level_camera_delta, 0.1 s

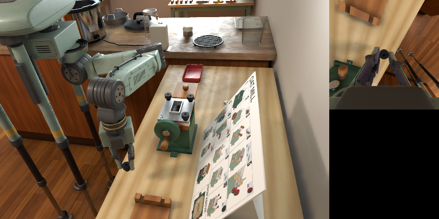R -166 554 497, 0 100 0, -99 0 -14, 23. Base. Camera 645, -5 60 80, 100 9 0

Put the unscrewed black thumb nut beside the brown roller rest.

R485529481499551500491
